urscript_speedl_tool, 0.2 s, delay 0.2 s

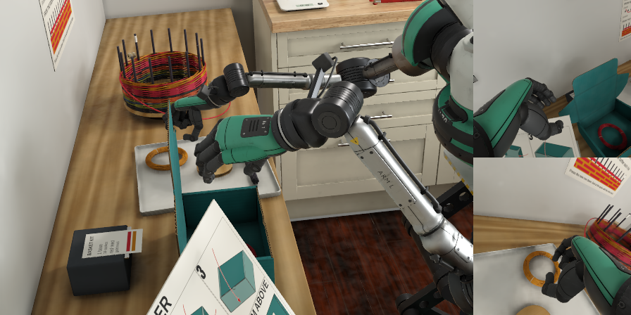R -195 778 1444, -32 94 -13, -81 -20 55, 13, tips 17 27 107, 18 66 108, 6 43 74, -10 40 66, -21 39 60. L -40 505 842, -24 88 42, 95 30 -7, 39, tips 15 -20 124, 21 -73 125, 4 -73 125, -12 -74 122, -27 -76 109. Base. Camera 856, -3 51 86, 100 6 0

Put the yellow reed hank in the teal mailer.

speedl(in_tool([-0.014, 0.119, 0.083, -0.04, -0.05, -0.04]), a=5) # right
rq_move(220) # right
set_thumb([0.000, 0.000, 0.000]) # right
set_index([0.000, 0.000, 0.000]) # right
set_middle([0.000, 0.000, 0.000]) # right
set_ring([0.000, 0.000, 0.000]) # right
set_little([0.000, 0.000, 0.000]) # right
speedl(in_tool([0.000, 0.000, 0.000, 0.00, 0.00, 0.00]), a=5) # left
rq_move(152) # left
set_thumb([0.000, 0.000, 0.000]) # left
set_index([0.000, 0.000, 0.000]) # left
set_middle([0.000, 0.000, 0.000]) # left
set_ring([0.000, 0.000, 0.000]) # left
set_little([0.000, 0.000, 0.000]) # left
set_base([0.000, 0.000, 0.00])
